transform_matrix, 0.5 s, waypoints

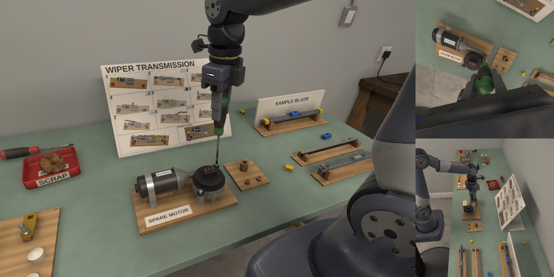R 417 114 1101, -1 -1 -100, 60 -80 0, 33. Base. Camera -22 348 1359, 75 -35 -56, -40 -92 4
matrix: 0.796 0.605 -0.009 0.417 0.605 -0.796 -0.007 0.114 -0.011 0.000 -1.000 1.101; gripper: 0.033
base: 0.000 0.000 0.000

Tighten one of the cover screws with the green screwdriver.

matrix: 0.042 0.999 -0.001 0.417 0.999 -0.042 -0.014 0.113 -0.014 0.000 -1.000 1.108; gripper: 0.024
